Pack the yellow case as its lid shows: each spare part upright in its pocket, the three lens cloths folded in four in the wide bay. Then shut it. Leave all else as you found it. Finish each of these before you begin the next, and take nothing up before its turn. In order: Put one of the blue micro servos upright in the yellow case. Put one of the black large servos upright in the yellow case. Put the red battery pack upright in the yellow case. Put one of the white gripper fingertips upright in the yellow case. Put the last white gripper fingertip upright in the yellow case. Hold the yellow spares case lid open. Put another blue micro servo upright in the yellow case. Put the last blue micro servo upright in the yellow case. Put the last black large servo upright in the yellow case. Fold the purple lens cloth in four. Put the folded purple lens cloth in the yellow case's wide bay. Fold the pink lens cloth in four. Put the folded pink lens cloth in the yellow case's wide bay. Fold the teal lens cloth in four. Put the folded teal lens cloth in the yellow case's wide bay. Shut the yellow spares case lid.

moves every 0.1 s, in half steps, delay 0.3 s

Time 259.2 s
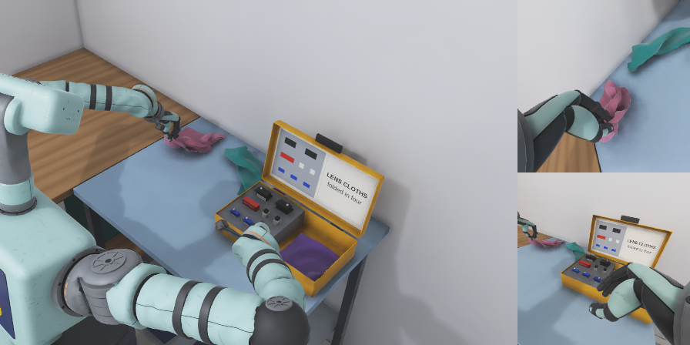C541 R504735460456582537565501576022t512522604i518557605m503557605e516669359 L445755584500600500437500422000t513465603i519456605m504457603e362696541

L488436480500502500500
L488428477
L489426473500502500500e486460499
L490426468500504500500e487456497
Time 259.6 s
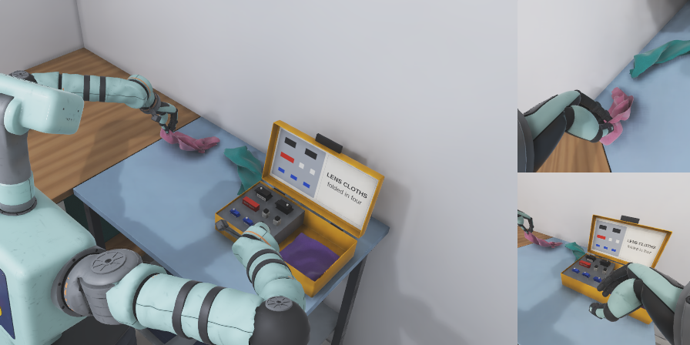C541 R504735460456582537565501576022t512522604i518557605m503557605e516669359 L444745581500600500436501423000t513465603i519456605m504457603e357690541

L489428466
L490432461499504502500
L493434458
L494434454497504500500
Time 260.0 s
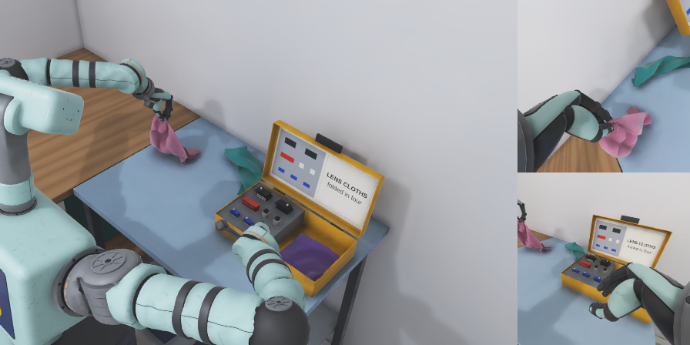C541 R504735460456582537565501576022t512522604i518557605m503557605e516669359 L441729574501600501435501424000t513465603i519456605m504457603e353681541

L494436451498504499500
L492438450500504500500
L492438450499504502500
L495438449499504502500
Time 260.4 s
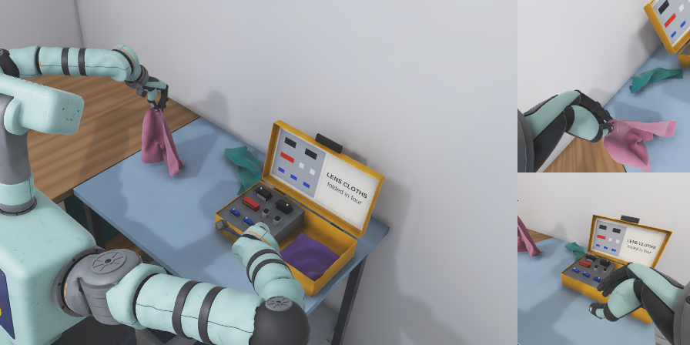C541 R504735460456582537565501576022t512522604i518557605m503557605e516669359 L440716564501600501433501426000t513465603i519456605m504457603e349674539

L496440448500504500500
L500444446500504500500
L504452444499504502500
L508458442497504500500
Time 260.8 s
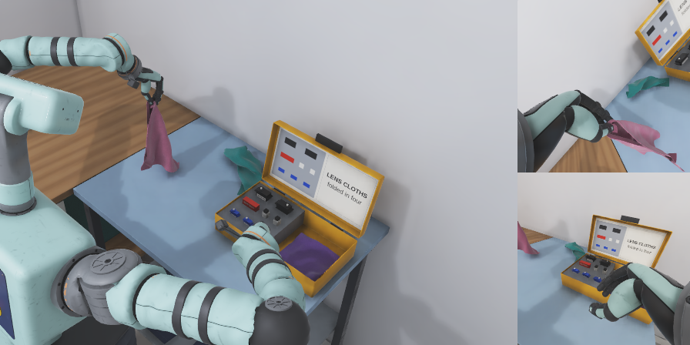C541 R504735460456582537565501576022t512522604i518557605m503557605e516669359 L439703553501600501431501428000t513465603i519456605m504457603e348667537

L514466439497504500500
L519472436500506500500
L525480432
L529484430500504500500
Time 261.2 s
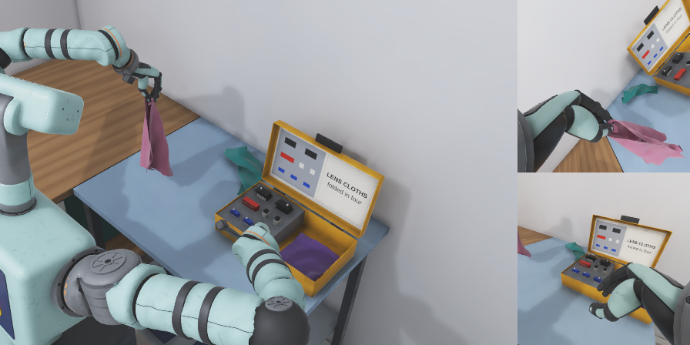C541 R504735460456582537565501576022t512522604i518557605m503557605e516669359 L442693539500600500428500431000t513465603i519456605m504457603e351662536

L530486429
L530488429500504500500
L529488430498506499500
L529488430
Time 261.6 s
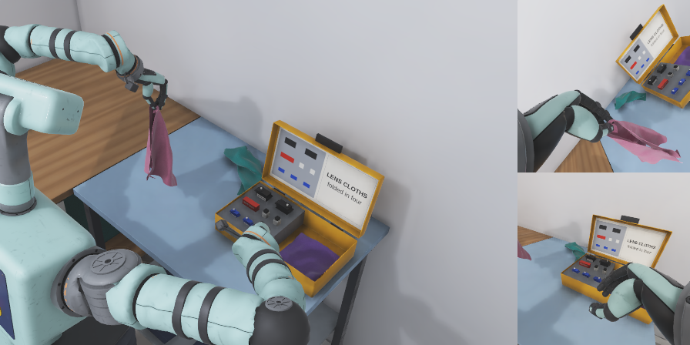C541 R504735460456582537565501576022t512522604i518557605m503557605e516669359 L448691526500600501426500432000t512465603i519456605m504457603e360657535

L527490439500504500500
L523490447500504500500
L517492454
L513492462498502499500
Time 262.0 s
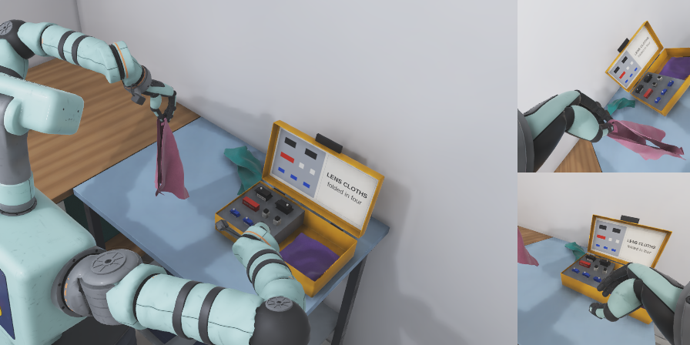C541 R504735460456582537565501576022t512522604i518557605m503557605e516669359 L456689509500600501424500435000t512465603i519456605m504457603e371651531

L510494472
L505494481
L500496490500502500500
hold
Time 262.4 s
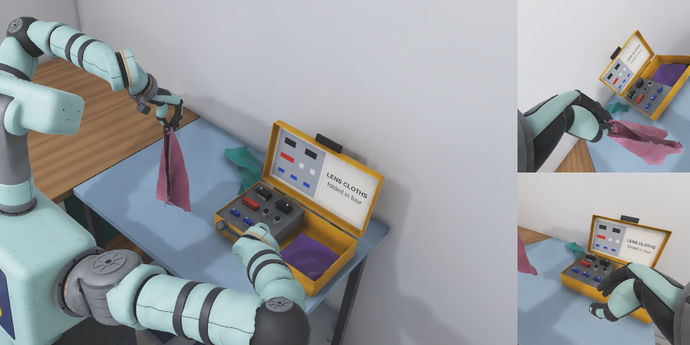C541 R504735460456582537565501576022t512522604i518557605m503557605e516669359 L459688502500600500423500436000t512465603i519456605m504457603e378648528

hold
hold
hold
hold
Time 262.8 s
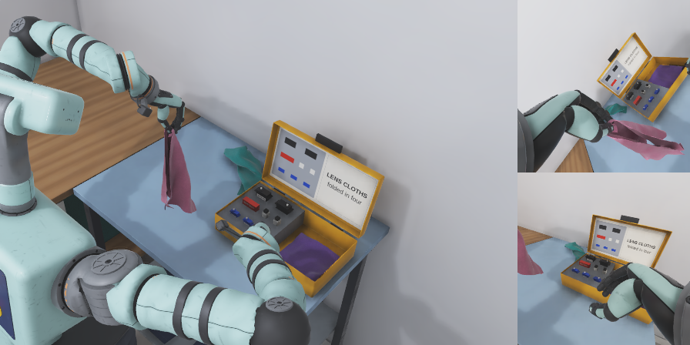C541 R504735460456582537565501576022t512522604i518557605m503557605e516669359 L460688501500600500423500437000t512465603i519456605m504457603e379648528

hold
hold
hold
hold
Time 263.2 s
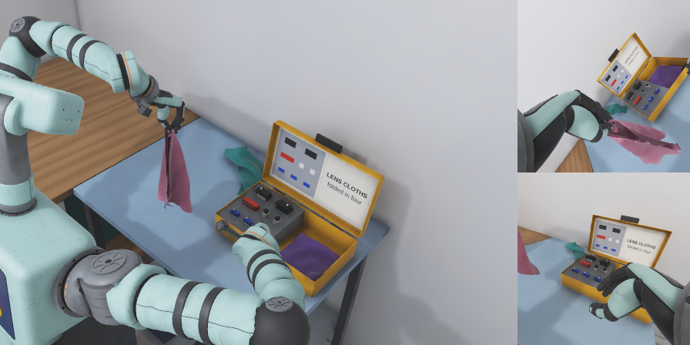C541 R504735460456582537565501576022t512522604i518557605m503557605e516669359 L460688501500600500423500437000t512465603i519456605m504457603e379648528

hold
hold
hold
hold
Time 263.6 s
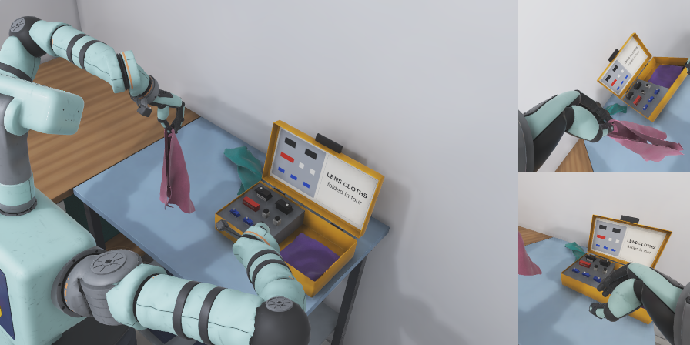C541 R504735460456582537565501576022t512522604i518557605m503557605e516669359 L460688501500600500423500437000t512465603i519456605m504457603e379648528

R491496505503498500500t500498500i500502500m500502500 L496496505
R485494511504498501500 L495496509500502500500
R478494518506498502500 L493496512500506500500
R473492524509496505500 L493496515500508500500
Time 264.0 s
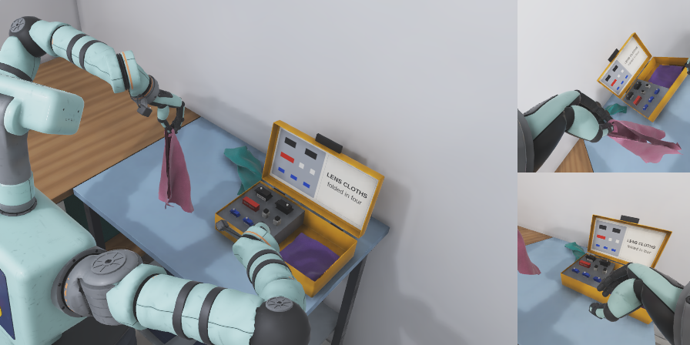C541 R503734461456581538564500577024t512521604i518558605m503558605e516669359 L460687502500600500423500437000t512465603i519456605m504457603e378648528

R466490532511494506500 L492496519500508500500
R461490538513494506500 L491496524500510500500
R455490543515494507500 L489494530501512498500
R448488548518492510500 L489494532501512498500
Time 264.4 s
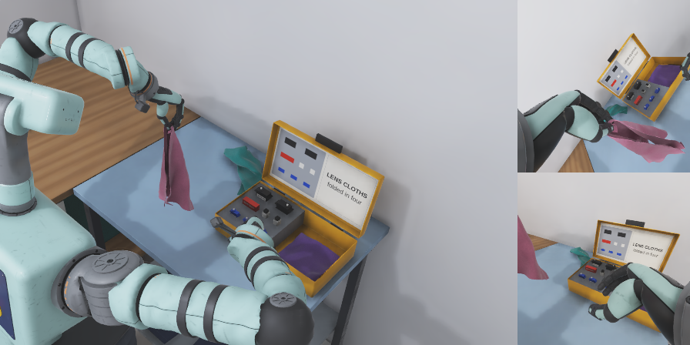C541 R497733467451577541562497579026t512520604i518559605m503559605e519671363 L458687506500600500419500442000t512465603i519456605m504457603e376650530

R445488551518492510500 L489494532500514500500
R447488552519494508500 L489494532500514500500
R447488552521494509500 L489494532500514500500
R447488552520492511500e512556551 L489494532500514500500
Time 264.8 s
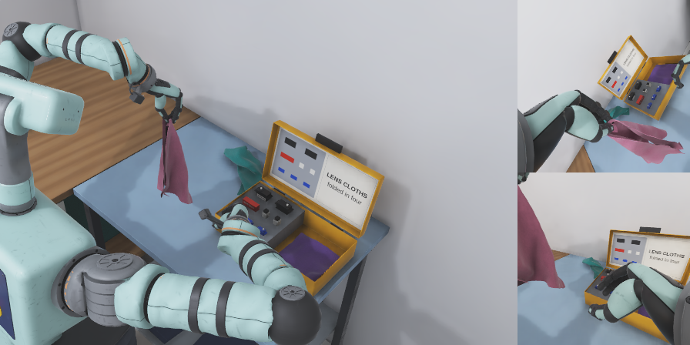C541 R486731478444568547558491581026t512520604i518559605m503559605e523679372 L457686513500600500413500450000t512465603i519456605m504457603e371655533

R448488551518492510500e507556555 L487494531500514500500
R448488551519492508500e501562555 L487494531500514500500
R445488551519492508500e497566557 L489494532500514500500
R447488549518492510500e490570556 L490494531500514500500
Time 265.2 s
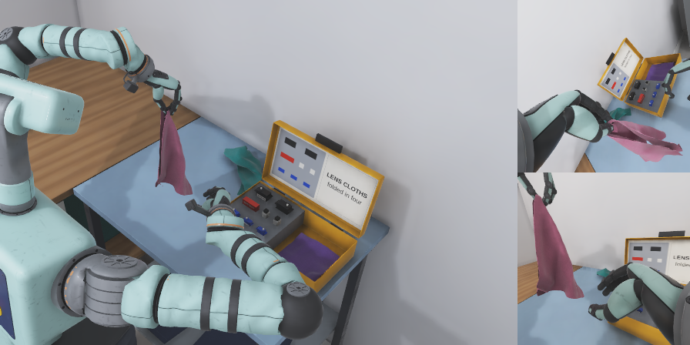C541 R476729489437558552554484583026t512520604i518559605m503559605e525692384 L455686519500600500409500459000t512465603i519456605m504457603e366659535

R453490544516494508500e487564551 L492494529500512500500
R460490540515496507500e484552544 L493494525500510500500
R466492532513496506500e484544539 L493496518500508500500
R471494526512496505500 L493496515500508500500
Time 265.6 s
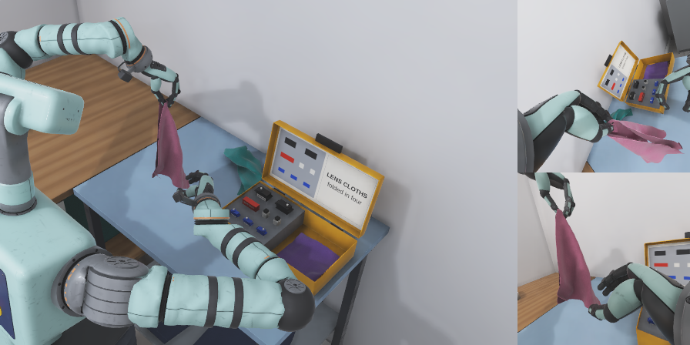C541 R464727500431547555550477583026t512520604i518559605m503559605e524705396 L453685527500600500405500468000t512465603i519456605m504457603e362663537

R478494518507498504500 L494496511500506500500
R484494513506498502500 L496496507
L499496502501502498500
hold
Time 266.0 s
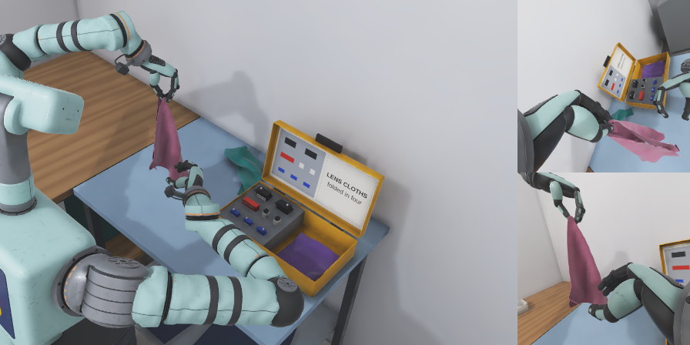C541 R457725507427539556549472583026t512520604i518559605m503559605e521713403 L452685531500600500403500474000t512465603i519456605m504457603e360665538

R498496496 L500496497500500500500
hold
hold
L497498497
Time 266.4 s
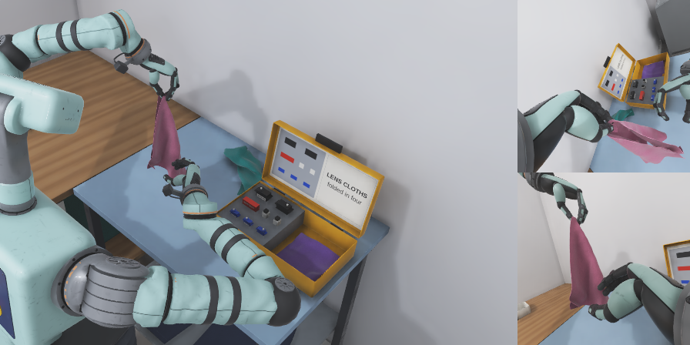C541 R457725507427538556549471582026t512520604i518559605m503559605e520715404 L452685531500600500403500475000t512465603i519456605m504457603e360665538

hold
hold
hold
hold
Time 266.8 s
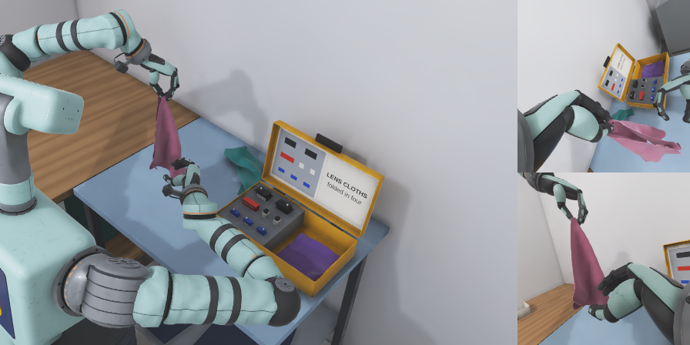C541 R457725507427538556549471582026t512520604i518559605m503559605e520715404 L452685531500600500403500475000t512465603i519456605m504457603e360665538

hold
hold
hold
hold
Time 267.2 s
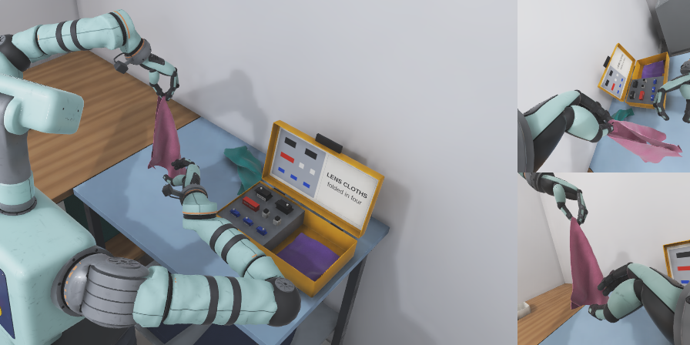C541 R457725507427538556549471582026t512520604i518559605m503559605e520715404 L452685531500600500403500475000t512465603i519456605m504457603e360665538

hold
hold
hold
hold
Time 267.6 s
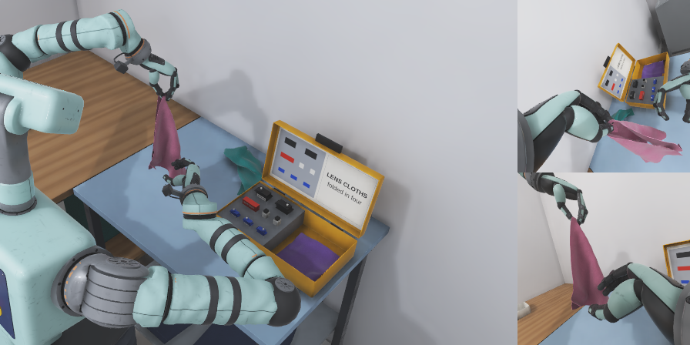C541 R457725507427538556549471582026t512520604i518559605m503559605e520715404 L452685531500600500403500475000t512465603i519456605m504457603e360665538

hold
R493500502t500501500i500501500m500499500
R485504509t501506499i500497500m500498499
R479506513t500501500i500499500m500498500
R473508517t501505499i500497499m500498499
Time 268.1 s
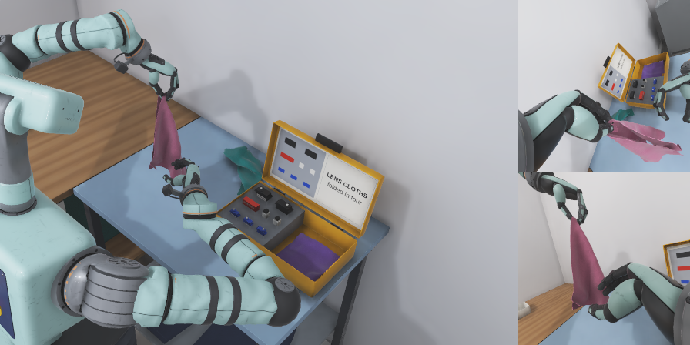C541 R456725508427538556549471583026t512520604i518559605m503559605e520715404 L452685531500600500403500475000t512465603i519456605m504457603e360665538

R472510518t501511498i500494499m500496499
R472510518t500501500i500500501m500499500
R473510517t499495501i500502501m500501501e484514529
R473510517e486512527
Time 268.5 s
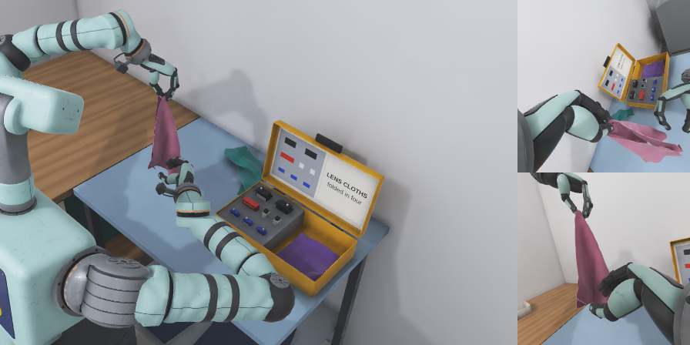C541 R451728512427538556549471583016t513526603i518555604m503556604e517719410 L452685531500600500403500475000t512465603i519456605m504457603e360665538

R479508513e485512521
R484504507e489510514
R492500504e494504508
Re499502504
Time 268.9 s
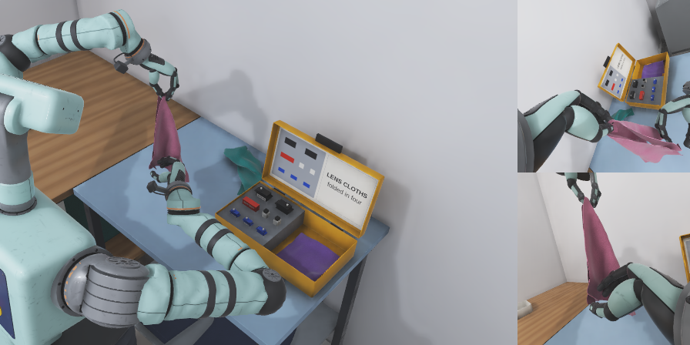C541 R446731516427538556549471583022t512522604i518557605m503557605e513722415 L452685531500600500403500475000t512465603i519456605m504457603e360665538

hold
hold
R500496497
hold
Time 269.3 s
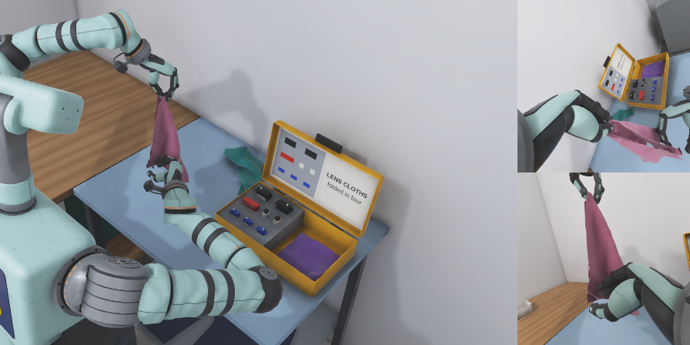C541 R445731517427538556549471583023t512522604i518557605m503557605e513723416 L452685531500600500403500475000t512465603i519456605m504457603e360665538

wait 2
R498498499t500503500i500497500m500497500
R497498497t500505500i500495500m500495500
R495498496t500501500i500499500m500499500
R494498498t501507499i500496499m500498499 L500496497
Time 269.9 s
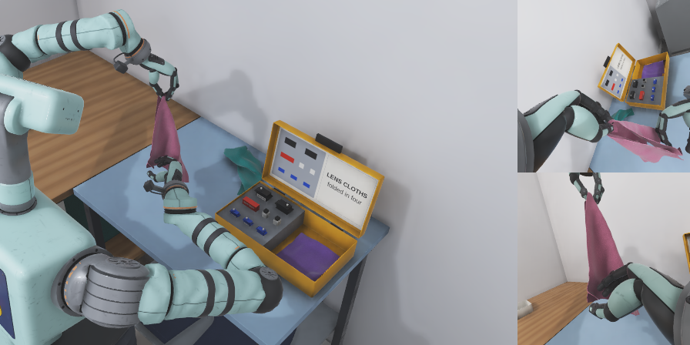C541 R445731517427538556549471582022t512522604i518556605m503556605e513723416 L452685531500600500403500475000t512465603i519456605m504457603e360665538

R494498498t500501500i500498500m500499500
Rt501505499i500496499m500497499
R497496497t501513496i499491497m500494498
Rt500502500i500499500m500499500
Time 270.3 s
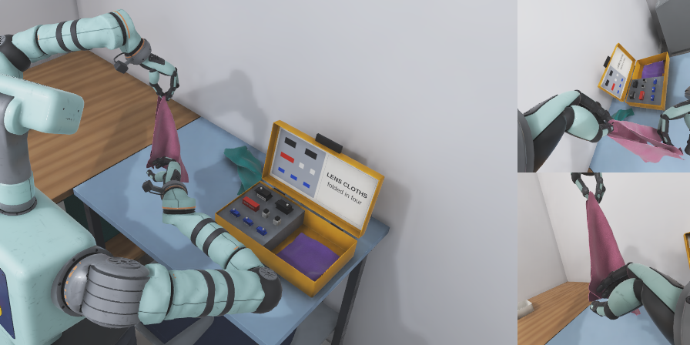C541 R444731516427538556549471582012t513527604i518552605m503553605e512724417 L452685531500600500403500475000t512465603i519456605m504457603e360665538

Rt500506498i500496499m500498500
Rt499492502i500505502m500503501
hold
hold
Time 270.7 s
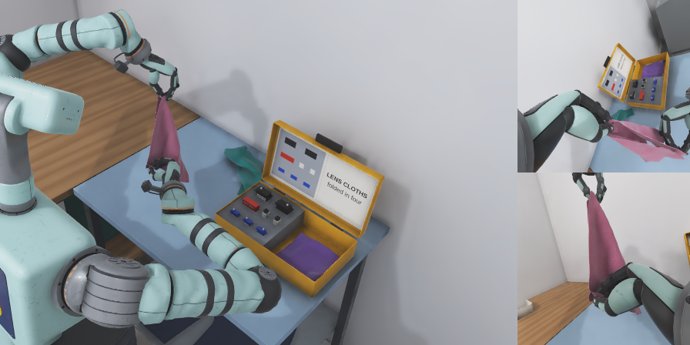C541 R443731516427538556549471582003t513533603i518548604m503550604e512724417 L452685531500600500403500475000t512465603i519456605m504457603e360665538

Rt500497501
hold
hold
hold
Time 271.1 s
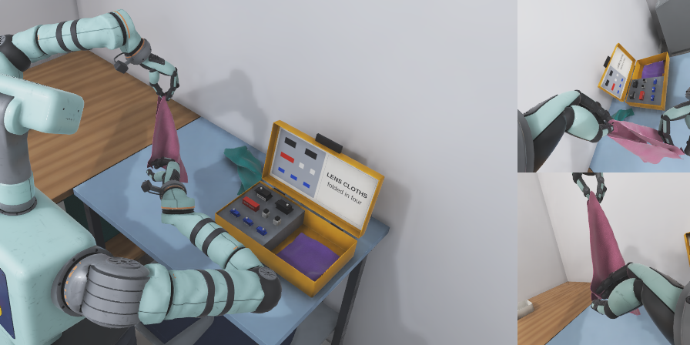C541 R443731516427538556549471582012t512527604i517551605m503552605e512724417 L452685531500600500403500475000t512465603i519456605m504457603e360665538

hold
hold
hold
hold
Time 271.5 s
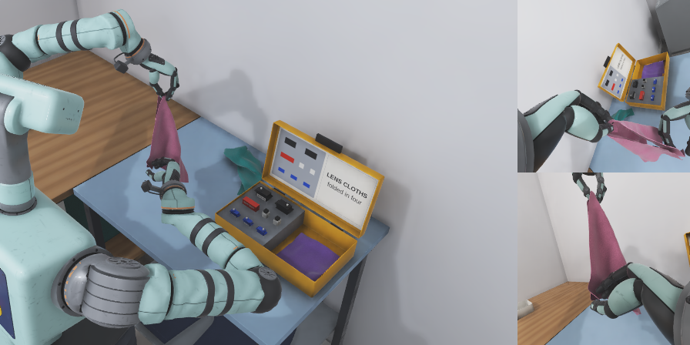C541 R443731516427538556549471582013t512526604i517552605m503552605e512724417 L452685531500600500403500475000t512465603i519456605m504457603e360665538

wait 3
Rt500505500i500495500m500496500
R497498497
Rt500505500i500494500m500495500
R497498497t500505500i500494500m500495500
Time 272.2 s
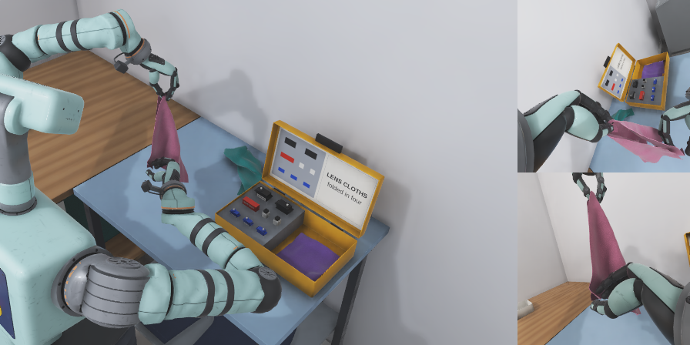C541 R443731516427538556549471582013t512527604i517551605m503552605e512724417 L452685531500600500403500475000t512465603i519456605m504457603e360665538

Rt500505500i500494499m500495500
R498498499t500505500i500493498m500495500
Rt500506500i500494498m500495500
Rt500507499m500495500
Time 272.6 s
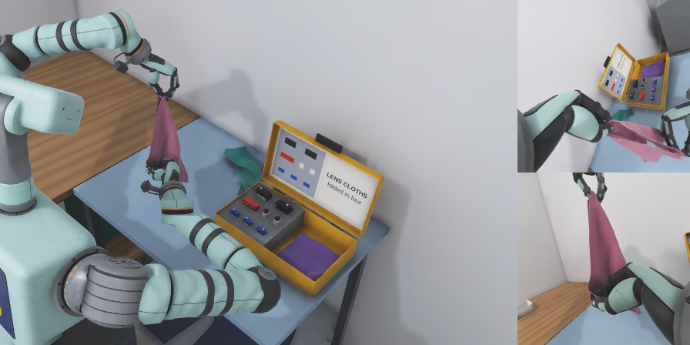C541 R443731516427538556549471582000t513533605i517545606m503546605e512724417 L452685531500600500403500475000t512465603i519456605m504457603e360665538

Rt501508498i500497499m500499499
Rt502516495i499490496m501495498
Rt503523491i498485493m501493496
Rt503524490i497484493m501492496
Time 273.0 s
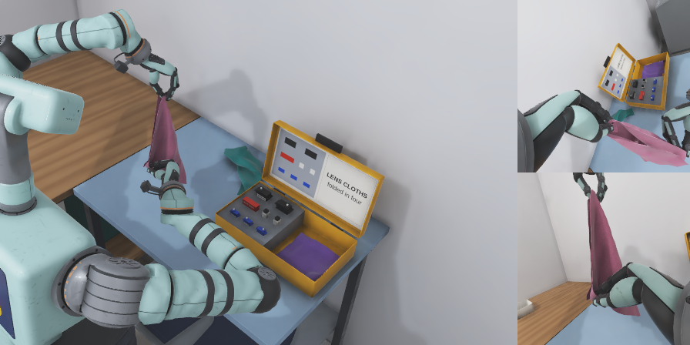C541 R443731516427538556549471582000t512535606i518543606m503541606e512724417 L452685531500600500403500475000t512465603i519456605m504457603e360665538

hold
hold
Rt504521491i497485493m501492497
Rm501492496
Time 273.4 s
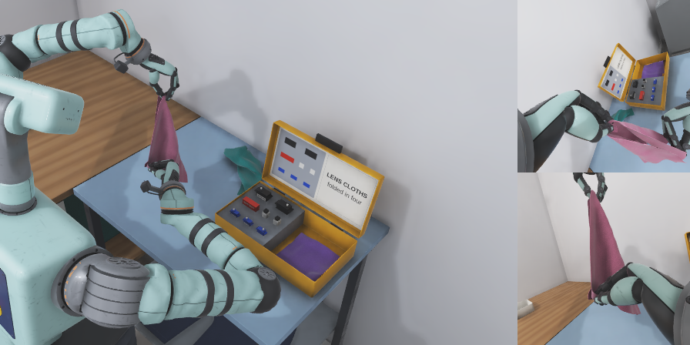C541 R443731516427538556549471583000t511540604i518541605m503540605e512724417 L452685531500600500403500475000t512465603i519456605m504457603e360665538

hold
hold
hold
hold
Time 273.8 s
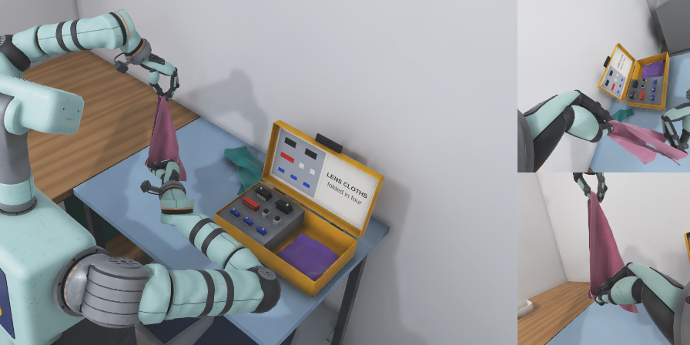C541 R443731517427538556549471582000t511540604i519541605m504539605e512724417 L452685531500600500403500475000t512465603i519456605m504457603e360665538

hold
hold
hold
hold
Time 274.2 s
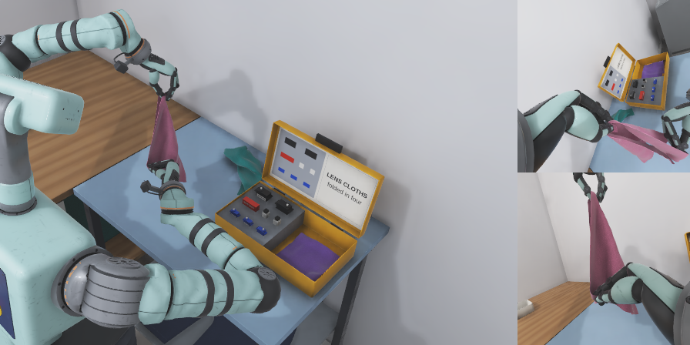C541 R443731516427538556549471582000t511540604i519541605m504539605e512724417 L452685531500600500403500475000t512465603i519456605m504457603e360665538

hold
hold
hold
hold
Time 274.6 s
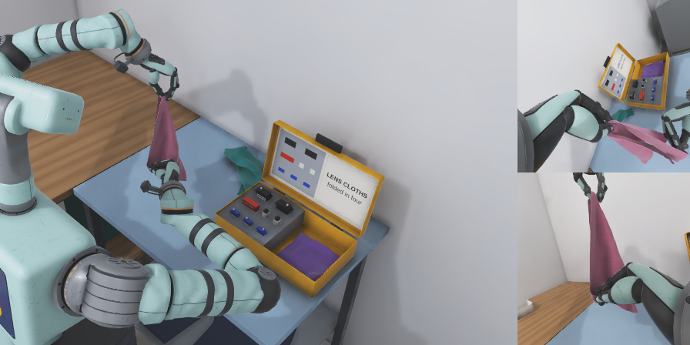C541 R443731516427538556549471582000t511540604i519541605m504539605e512724417 L452685531500600500403500475000t512465603i519456605m504457603e360665538

hold
hold
R501494496498500499500 L496498499498498499500
R504492493495502496500 L490500500
R505490491494504495500 L486502501496496499500
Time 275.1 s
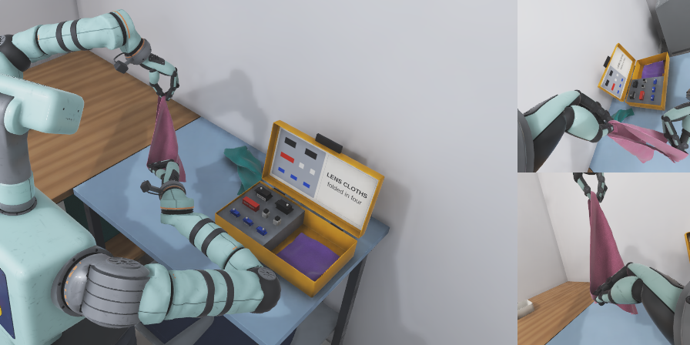C541 R443731516427538556549471582000t511540604i519541605m504539605e512724417 L452685531500600500403500475000t512465603i519456605m504457603e360665538

R506486489492504494500 L482504503494492498500
R509484486489504491500 L476504504493490496500
R510480485486504489500e519436508 L473506504490490497500
R514478483482506488500e518428510 L468508507490488497500
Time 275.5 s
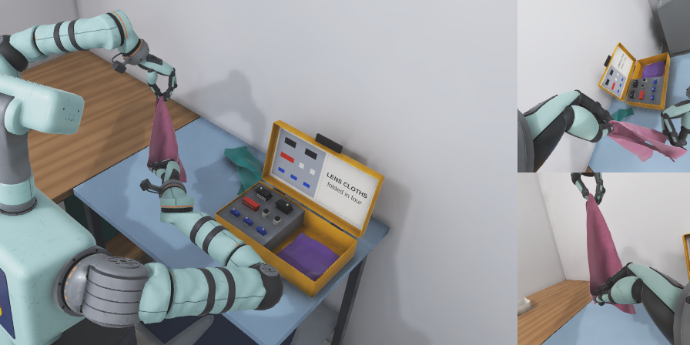C541 R444730515429542556549473583000t511540604i519541605m504539605e514719418 L450686532501600497404500472000t512465603i519456605m504457603e357666538

R515476481480508486500e516424508 L464510509488486495500
R514476480481508485500e512424510 L462512508488484495500
R515476479480506484500 L462510508488484495500
R516476480479506485500 L462508508487486494500
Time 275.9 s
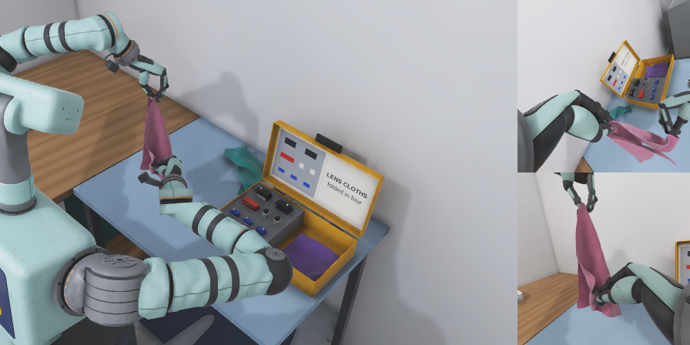C541 R447727512436555554551478583000t511540604i519541605m504539605e518705419 L443688534505599490407501463000t512465603i519456605m504457603e348667537

R515476481480508486500 L465510508488486495500
R512476482481508485500 L467516506488484495500
R510476485480508484500t504521491 L469520503487484494500
R509476489480508484500 L473524498489484494500
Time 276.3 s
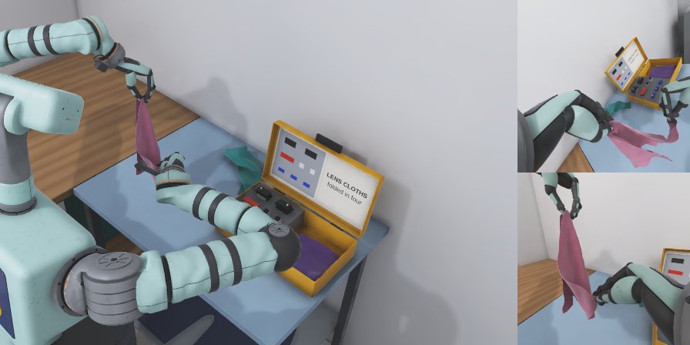C541 R451723508445569548554485583000t511540604i519541605m504539605e519689420 L435691536511598482412501453000t512465603i519456605m504457603e337669535

R508476491480506486500 L476528498491484492500
R505478491480506486500 L477530497489484491500
R505478491480508484500 L477532494489484491500
R505476491480508484500 L475532495489484491500
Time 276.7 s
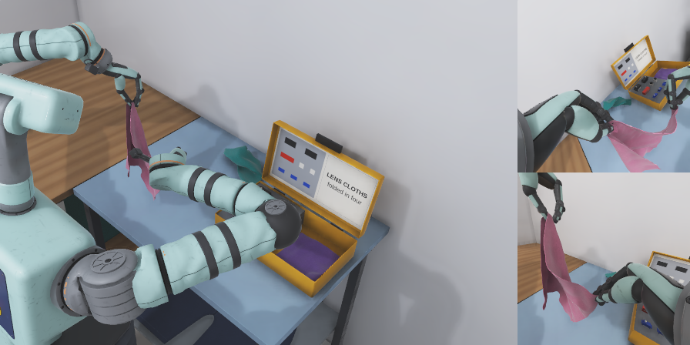C541 R454719505457581540557490581000t511541604i519541605m504539605e517676423 L429696536519595475419501442000t512465603i519456605m504457603e328670531

R505478491481508485500 L477530497491486492500
R504480493483506486500 L480526496491486492500
R505482494485506487500 L483524496492488494500
R505484494488506490500 L485520496494490495500
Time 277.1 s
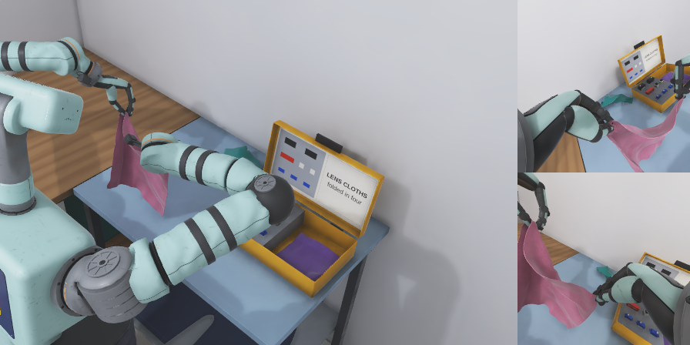C541 R455715503469590529561496579000t511541604i519541605m504539605e512664426 L424704536529591470426501432000t512465603i519456605m504457603e319670526

R502486494491504492500 L488514495494492495500
R502490494491502495500 L491510495495494496500
R504492495494502495500 L495506496498496499500
L497502497
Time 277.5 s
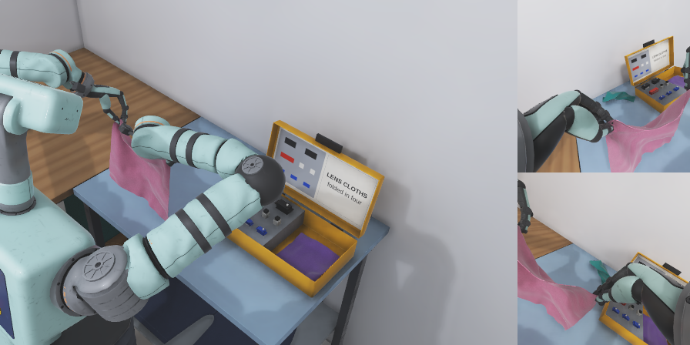C541 R456712502477595520564499577000t511541604i519541605m504539605e508657428 L421709535536588468433500426000t512465603i519456605m504457603e315669522

L500498497500498500500
hold
L500496497
hold
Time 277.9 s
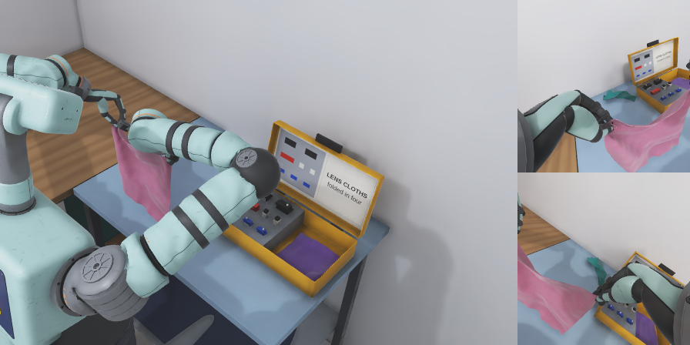C541 R457711502480597517565500576000t511541604i519541605m504539605e506656428 L420711535538587467435500424000t512465603i519456605m504457603e314668522

hold
hold
hold
hold
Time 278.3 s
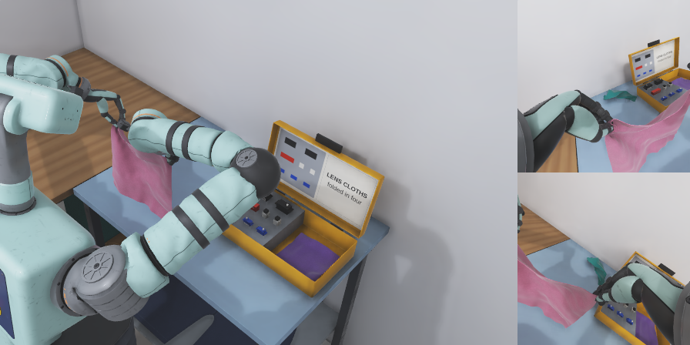C541 R457711502480597517565500576000t511541604i519541605m504539605e506656428 L420711535538587468435500424000t512465603i519456605m504457603e314668521

L502498494
hold
hold
hold
